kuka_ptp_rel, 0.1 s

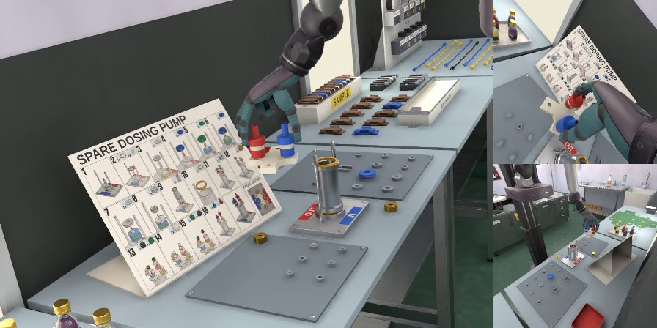R joints -30 58 -15 110 -17 -25 28, 526 155 1039, 0 0 -100, 96 28 0, 85, tips 15 -3 125, 24 97 125, 6 97 125, -10 43 56, -22 42 51. Torso joints 976. Base. Camera -13 1119 1369, 50 -80 -32, -86 -49 -13

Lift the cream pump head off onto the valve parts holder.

PTP_REL {A1 -0.46, A2 2.58, A3 0.97, A4 -3.46, A5 -0.39, A6 0.69, A7 -0.40}
GRIP(70.1)
